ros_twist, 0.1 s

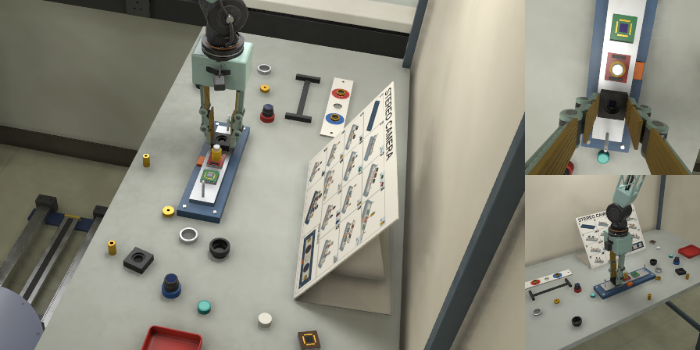R 638 372 866, 2 3 -100, -100 -1 -2, 43. Base. Camera 889 -829 1851, -9 74 -67, 98 19 8

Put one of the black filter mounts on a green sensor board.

twist: {linear: {x: -0.005, y: 0.011, z: 0.002}, angular: {x: 0.00, y: 0.00, z: 0.00}}
gripper: {position: 0.033}
cmd_vel: {linear: {x: 0.000, y: 0.000}, angular: {z: 0.00}}
